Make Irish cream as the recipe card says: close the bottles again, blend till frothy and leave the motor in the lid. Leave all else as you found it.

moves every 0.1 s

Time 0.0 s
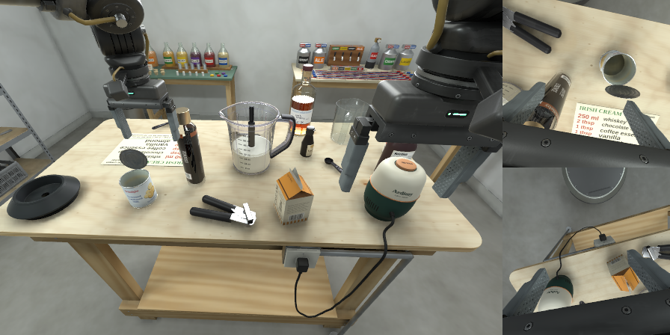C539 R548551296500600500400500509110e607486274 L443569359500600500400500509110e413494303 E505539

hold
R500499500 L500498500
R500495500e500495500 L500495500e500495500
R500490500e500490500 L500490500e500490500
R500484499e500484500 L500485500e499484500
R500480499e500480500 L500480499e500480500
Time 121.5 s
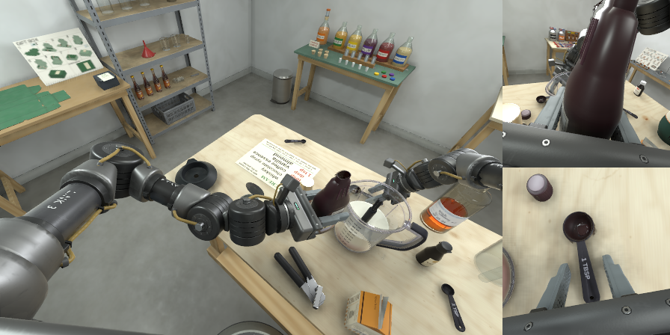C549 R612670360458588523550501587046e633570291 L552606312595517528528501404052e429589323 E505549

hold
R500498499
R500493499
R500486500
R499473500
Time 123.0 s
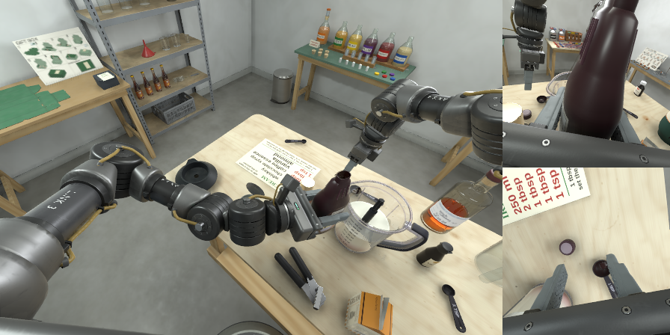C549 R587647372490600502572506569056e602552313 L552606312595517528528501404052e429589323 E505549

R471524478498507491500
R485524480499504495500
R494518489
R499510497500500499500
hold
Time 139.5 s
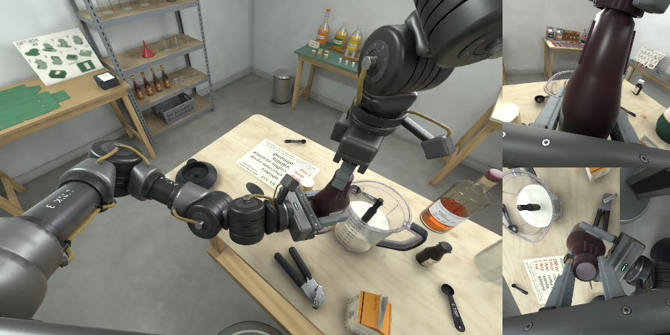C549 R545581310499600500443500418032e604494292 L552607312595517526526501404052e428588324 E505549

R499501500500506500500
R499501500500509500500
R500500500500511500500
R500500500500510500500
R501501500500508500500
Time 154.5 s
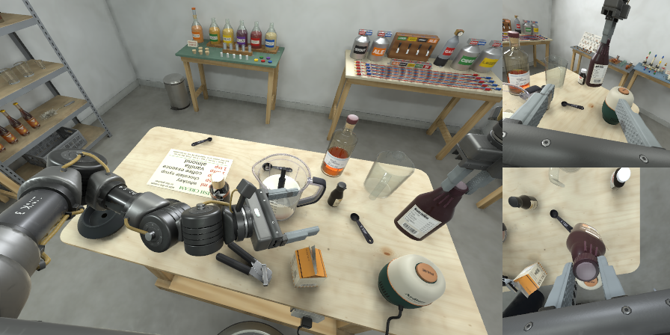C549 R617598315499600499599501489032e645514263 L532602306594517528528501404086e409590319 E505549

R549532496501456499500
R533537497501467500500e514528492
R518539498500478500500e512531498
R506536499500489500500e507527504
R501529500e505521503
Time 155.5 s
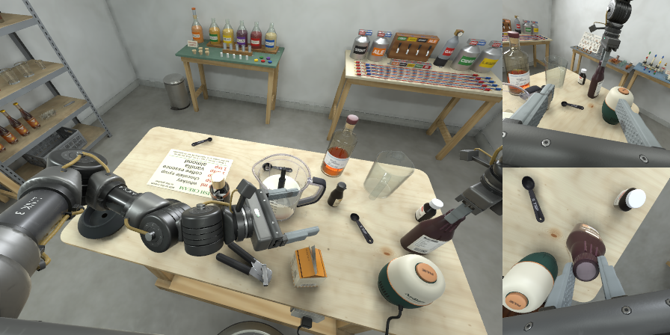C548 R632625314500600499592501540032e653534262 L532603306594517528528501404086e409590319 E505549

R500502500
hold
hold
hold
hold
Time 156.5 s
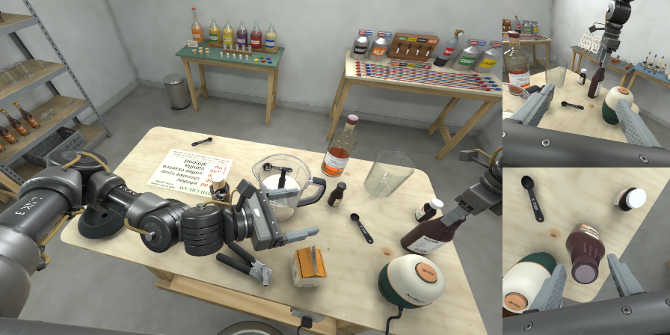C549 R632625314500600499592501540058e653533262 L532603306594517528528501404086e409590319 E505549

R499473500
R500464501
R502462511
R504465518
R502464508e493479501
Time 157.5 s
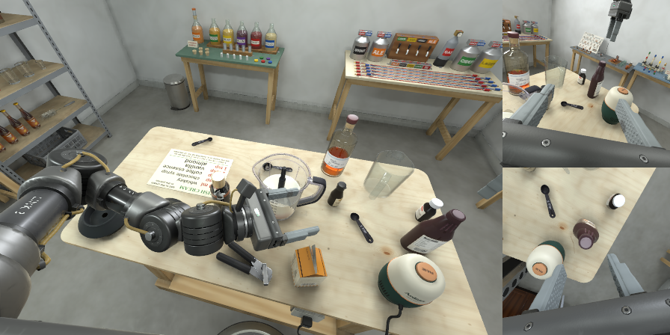C548 R632595314500600500592500540058e650518258 L532602306594517528528501404086e409590320 E505549

hold
hold
hold
hold
B500500501
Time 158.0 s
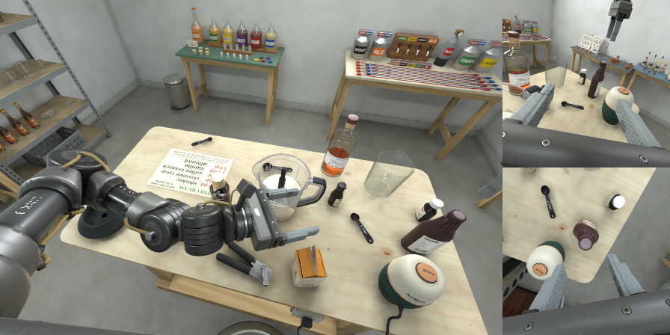C548 R632595314500600499592501540058e650518257 L532602306594517528528501404086e409589319 E505549

B500500508
B500500521
L499500501 B500500538
R498499502 B500500553
R496499502 L496500501 B500500563
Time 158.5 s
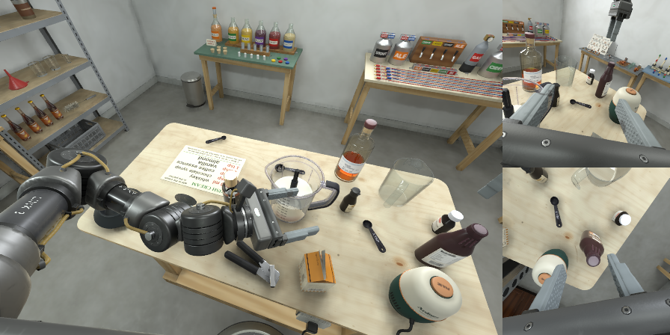C548 R632596314499600500592501540058e649518257 L532602306594517528528501404086e408589319 E505549

B500500571
B500500575
R500499500500499500500 B500500576
B500500572
B500500565
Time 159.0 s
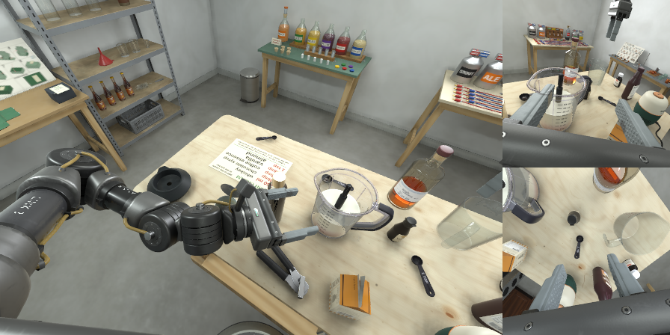C549 R632595314500600499591501541058e650518257 L532602306594517528528501404086e409589319 E505549

R500500499 B500500554
B500500542
B500500526
R502500498
R503500497500501500500 L503500498
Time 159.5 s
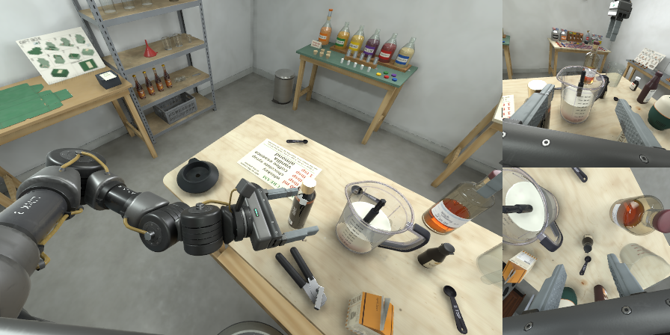C549 R632595314500600499591501541058e651518257 L532602306595517528528501404086e410589319 E505549

hold
hold
L499500501
hold
hold
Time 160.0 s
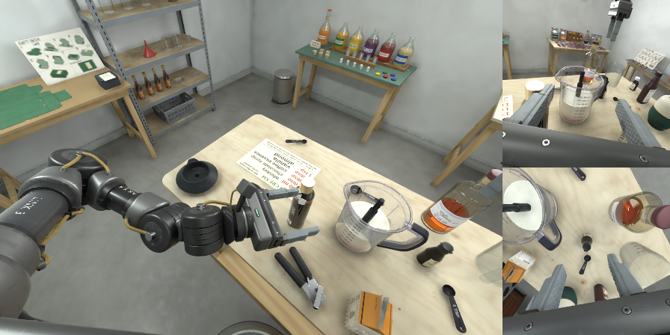C548 R632595314500600499592501540058e650518257 L532602306594517528528501404086e409590319 E505549

R500500500
hold
hold
hold
hold
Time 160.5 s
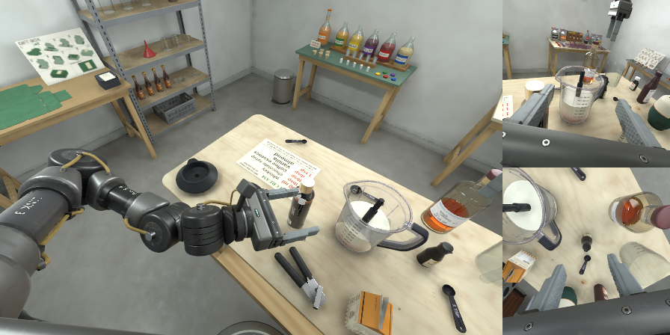C548 R632595314500600499592501540058e650518257 L532602306594517528528501404086e409590319 E505549

R491501502500498500500 L495499505
R482503504500496500500 L489499511
R466506508500492500500 L479498521
R452509512500489500500 L470498530
R442511515500486500500 L463497537
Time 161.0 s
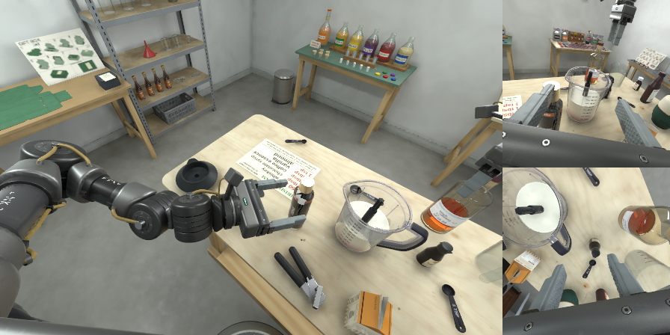C548 R620598317500600499587500549058e646517264 L524602314594517528528501404086e399582319 E505549

R438510516500485500500e473490538 L460497540e458463489
R437509516500484501500e469489540 L460497541e461466487
R438507516500484501500 L461496541e465470484
R439505516500484501500 L461497540e470476483
R439503516501484501500 L461496541
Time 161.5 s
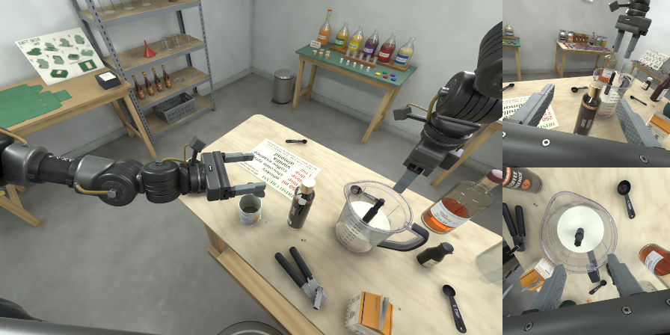C548 R589602325500600499570501571058e630512285 L505600334595517528528501404086e380566311 E505549

R438501516501483501500 L463497539
R438499515500483501500 L467497535
R437498513500483501500e450493530 L475498526
R438498511500482500500 L484498516
R440499509501481500500 L494499507
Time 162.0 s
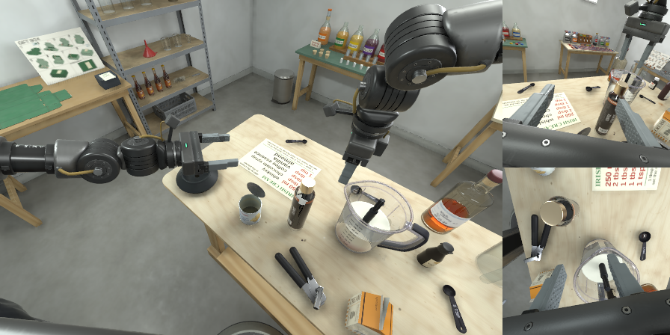C549 R557602332500600499546501589058e605509301 L490599350595517528528501404086e373561305 E505549

R445501506500481501500
R459502503500483501500
R475503500500486501500 L501500499
R489502499501492501500
hold
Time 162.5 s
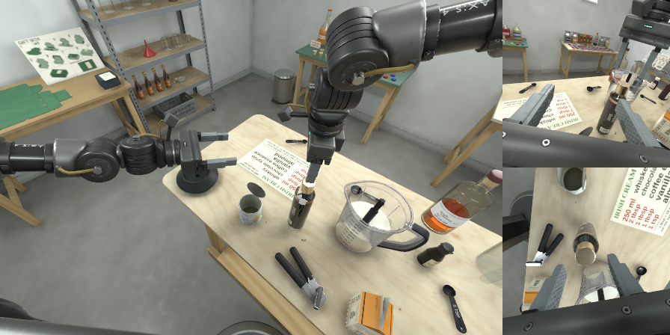C549 R539603334500600499521501598058e590510307 L490599350594517528528501404086e373560305 E505549

hold
hold
hold
hold
R500500500
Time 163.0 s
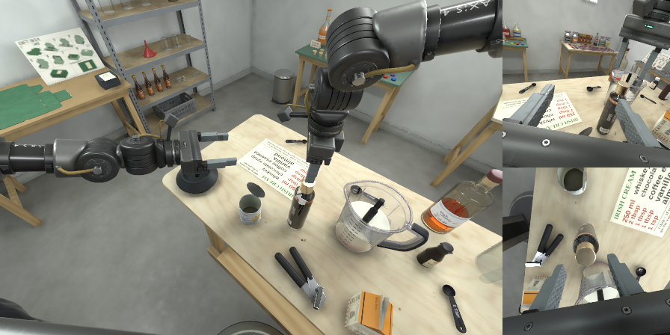C548 R539603334499600500521500598058e590510307 L490599350594517528528501404086e372561305 E505549

hold
R501502499
R502507499
R502514499
R503523499
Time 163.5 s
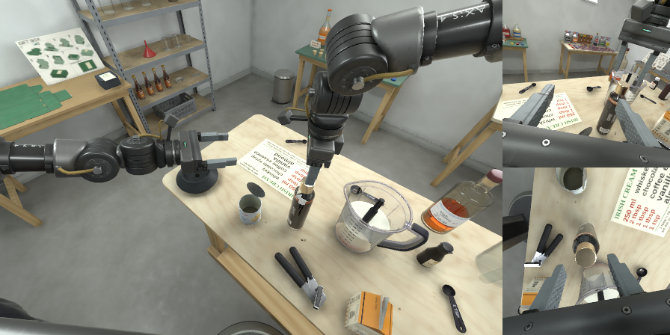C548 R539606334499600500521501598058e590511308 L490599350594517528528501404086e372561305 E505549

R503528498
R502526498
R501520499e497511505
R500513500
R500508500
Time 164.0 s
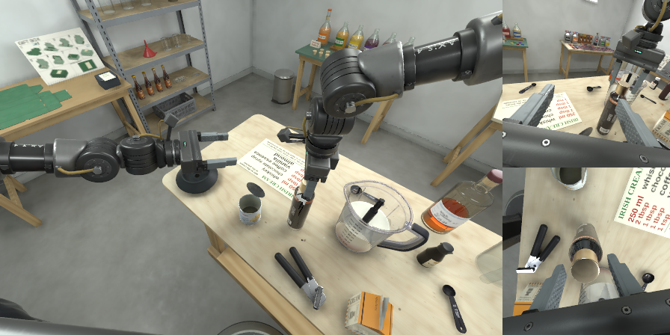C549 R540617333500600499521501598058e590518311 L490599350594517528528501404086e372560305 E505549

hold
R500501500
R500500500500500500492
hold
hold
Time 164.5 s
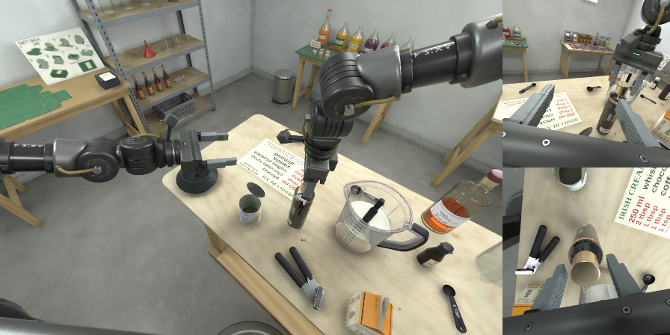C548 R540618333499600500521501598050e590519312 L490599350594517528528501404086e372560305 E505549

R500499499500500500492
hold
R500500500500500500492
hold
R501500500500500500492
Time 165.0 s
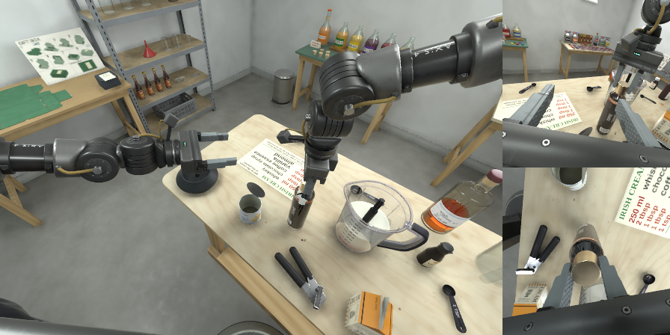C548 R540618333500600499521501598035e590519312 L490599350594517528528501404086e372560305 E505549

hold
R500500500500500500492
hold
hold
hold
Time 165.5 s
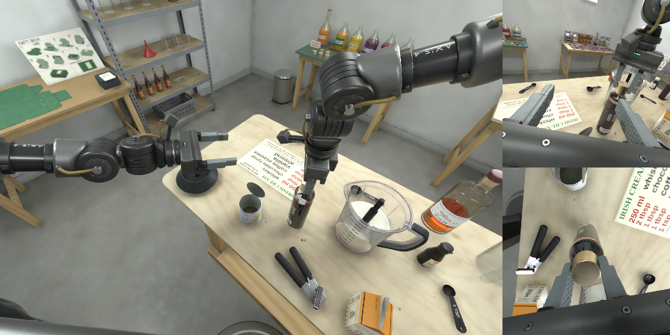C548 R540618333500600499521501598034e590519312 L490599350594517528528501404086e372560305 E505549

R500495500 L506502497
R501487500500501500500 L514505493
R503474497500506500500 L527510485501500500500
R506463492500515500500 L537514478e523514518
R514456479500530500500 L545518473501501501500
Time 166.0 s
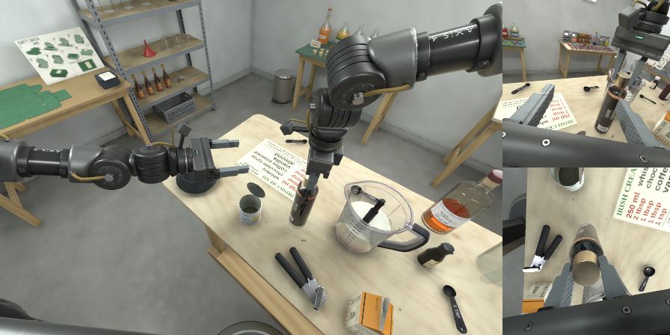C549 R541610331500600499530501595034e593514308 L499603345594517528528501404086e379565309 E505549

R521457470500543500500 L549519473
R523463469499550500500e531479476 L551520473500500500500
R520469474499553500500e525482478 L551520473
R513476482499553499500e516487484 L547517475499500499500
R508481488499554499500e511491488 L542515477
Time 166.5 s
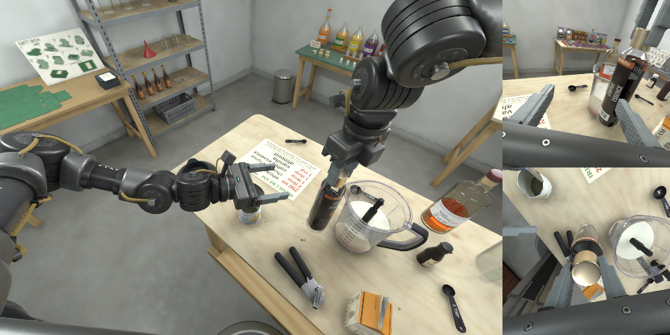C548 R550592319499600500591501541034e605504298 L524612332595517527528501404086e398579319 E505549

R504485493500554499500e507493492 L531510482499499500500
R502488497500554500500e505495494 L520505489499499500500
R500491500500554500500e500496497 L510502494
R499493503500554500500e495490495
R497495506500554499500e492490497
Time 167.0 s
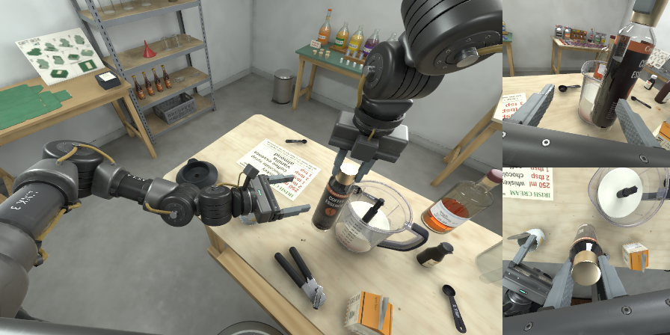C548 R552588318499600500587500450034e607501295 L534616327594517528528500404086e409585321 E505549

R495497508500554499500e493497502
R494499510500553500500e494504506
R495501512500554500500e494505507
R495502513500553500500e492505508
R495502513500554500500e488498504
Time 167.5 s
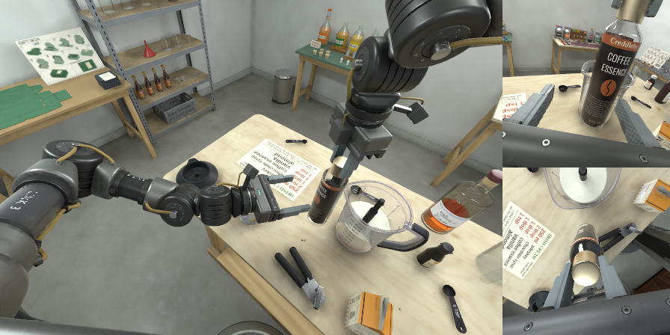C549 R549588323500600500510500401034e603502298 L534616327595517528528500404086e409585320 E505549

R493502513500554500500e487497504
R493502512500554499500e489502506
R494502511500552499500e492507508 L499499499
R497501509500548500500e495507506
R499499506500537500500e497504504
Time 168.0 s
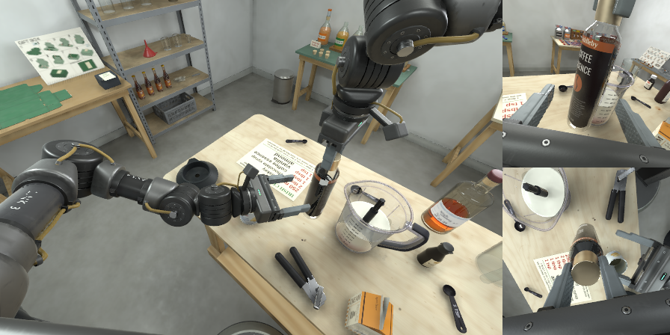C549 R547590330500600499427500431034e599503301 L534615327595517528528500404086e409585320 E505549

R500497502500524500500e500501501
R500497499500512500500
hold
R499498499
hold
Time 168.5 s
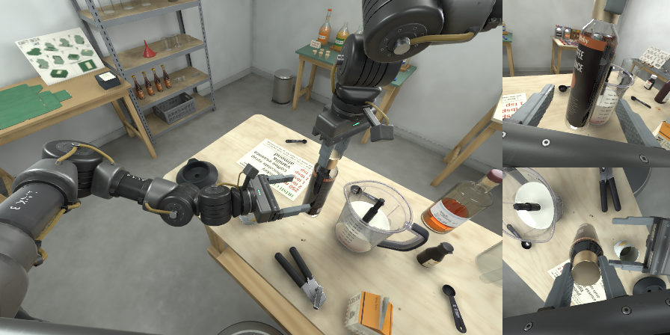C548 R547590330500600499414500450034e599504301 L534616327595517528528500404086e409585321 E505549

hold
hold
L504500500
L510501502
L520502505
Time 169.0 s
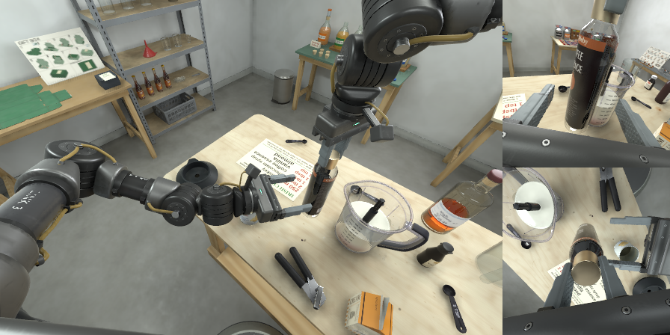C548 R547590330500600499414500450034e599504301 L536616327595517528528500404086e411586321 E505549

L527503507
L531503507e531501507
L529503507
L524503506
L519503505
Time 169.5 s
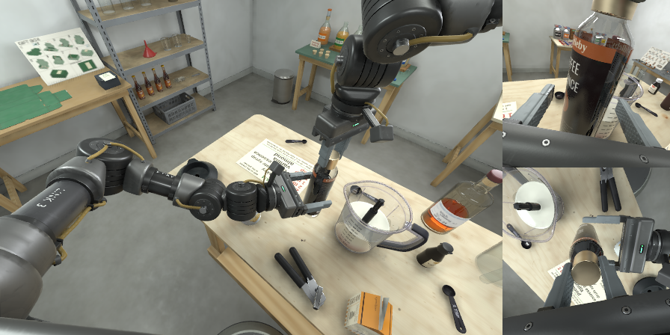C549 R546590330500600499414500449034e598504301 L550618331595517528528500404086e424587323 E505549

L512502503
L507501501
L503501501
hold
L500499499
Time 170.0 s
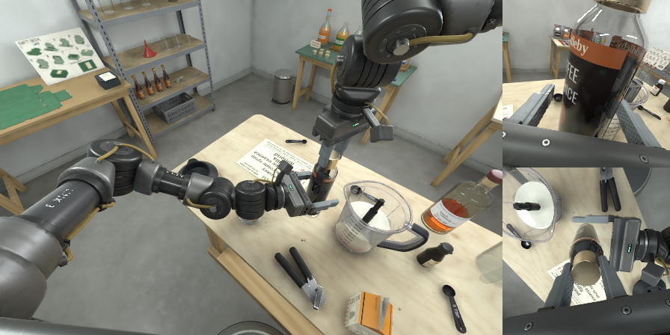C549 R547590330500600499414500449034e599504301 L554619332595517528528500404086e428588324 E505549

L499499499500500500492
L499499499
hold
L500500499500500500492
hold
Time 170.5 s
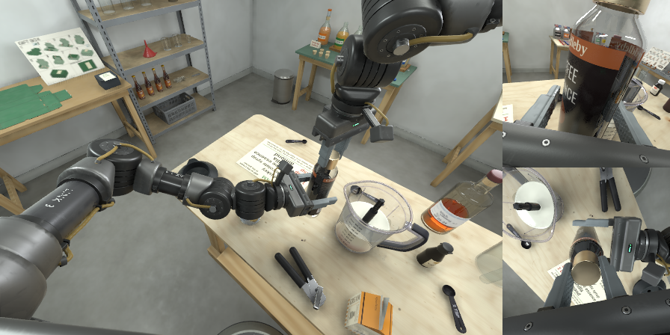C549 R547590330500600499414500449034e599504301 L554618332595517528528500404070e428588324 E505549

L500500499500500500492
hold
L500499499500500500492
hold
L500499500500500500492
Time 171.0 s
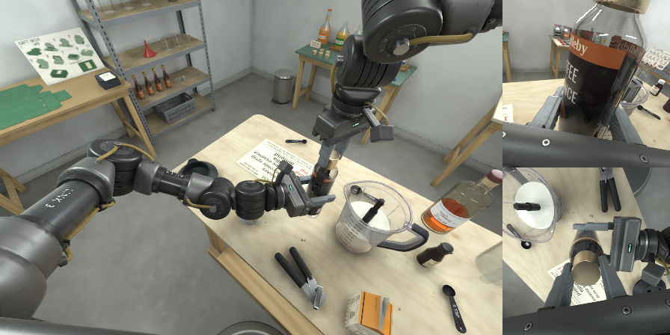C549 R547590330500600499414500449034e599504301 L554619332594517528528500404056e428588324 E505549

hold
hold
hold
hold
hold
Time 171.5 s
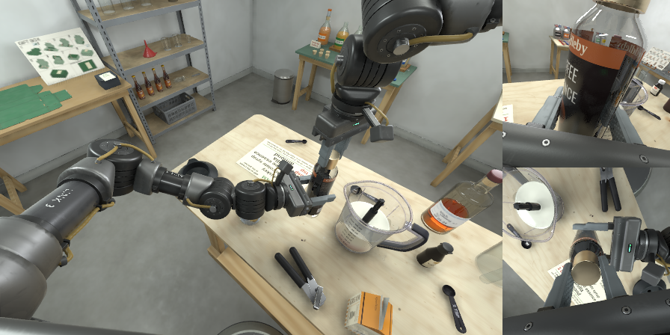C549 R547590330500600499414500449034e599504301 L554618332594517528528500404055e428588324 E505549

R500498499500494500500
R500498499500485500500
R500498499500471500500 L500500498
R500498499500458500500e496494497
R499498499500450500500
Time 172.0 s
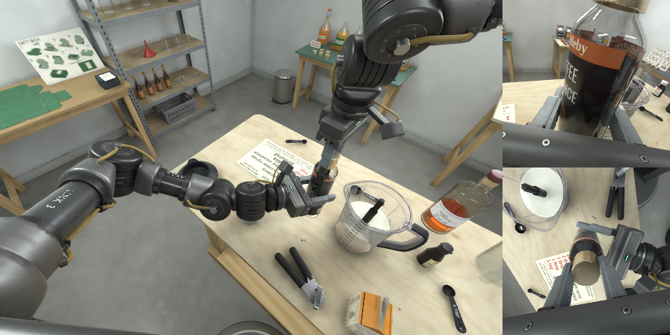C549 R547590330500600499436499423034e598503301 L554619332594517529530500405055e428588324 E505549

R499497499500447500500
R499497500501447500500e496491496
R500498500500448500500
R500498499500448500500
R500497499500448500500e496492495
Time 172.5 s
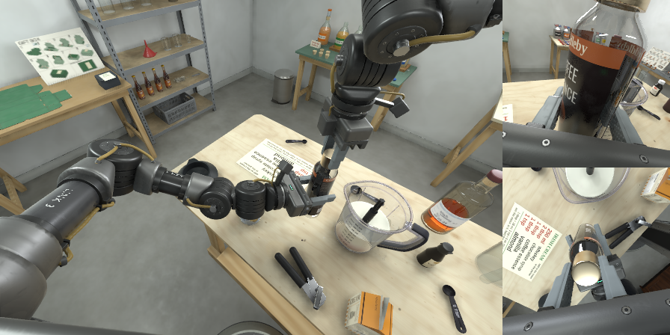C549 R547590330500600499522499402034e597500299 L554618332594517528528500404055e428588324 E505549

R500497500500448500500
R500497500500447500500e495491495
R500497500501448500500
R500497499501448500500e495491495
R500498499500448500500
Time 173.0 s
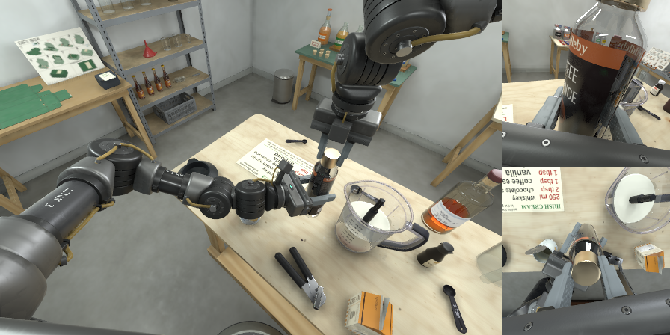C549 R547589330500600499591499458034e595496297 L554618332594517528528500404055e428588324 E505549

R500497500500448500500e494491496
R500497500500447500500
R499497500501448500500e494491495
R499498499501448500500
R500497500500448500500e493492495
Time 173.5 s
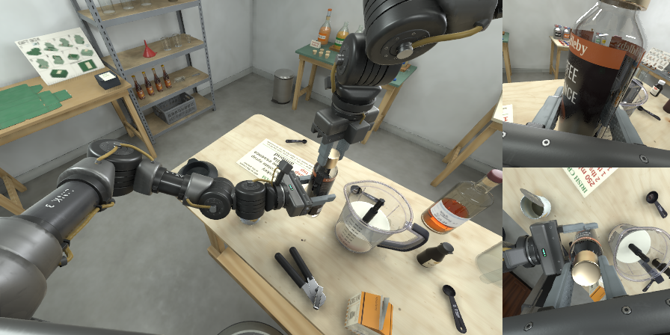C549 R547589330501600499588500547034e592493295 L554618332595517528528500404055e428588324 E505549

R500497500500448500500
R500497500500448500500e499498499
R500497500501448500500
R500498500500447500500
R500498500500448500500
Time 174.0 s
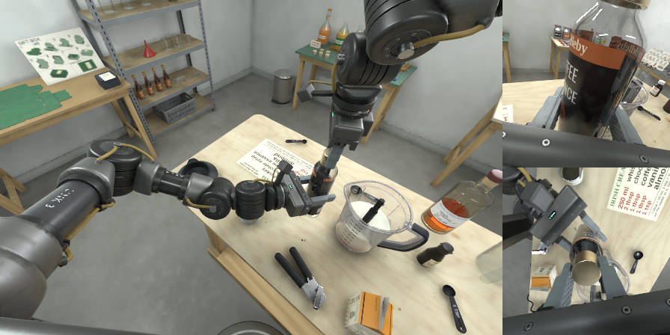C549 R547589330500600499517501599034e591491295 L554618332595517528528500404055e428588324 E505549

R499497499500448500500e501501501
R499497499501448500500
R500498500500448500500
R500497500500450500500
R500497500500454500500
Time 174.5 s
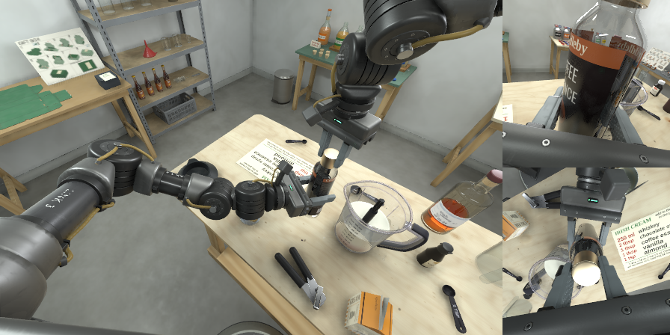C549 R547589330500600499432501574034e591491294 L554618332595517528528500404055e428588324 E505549

R499497499501464500500e495494495
R499497499501477500500
R500497499501488500500
R500497500
hold
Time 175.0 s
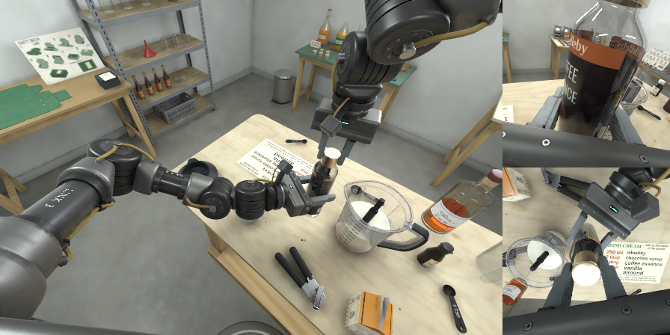C549 R547589330500600500410501543034e590489293 L554618332594517528528500404055e428588324 E505549

hold
hold
R499498499500500500515
R499499499
hold
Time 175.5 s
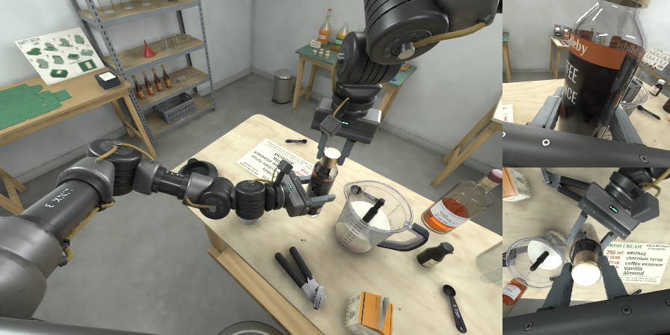C549 R546589330500600499410501543043e590489293 L553619332594518528528500404055e428588324 E505549

hold
hold
R500500499500504500500
R500500499500510500500
R500500500500522500500
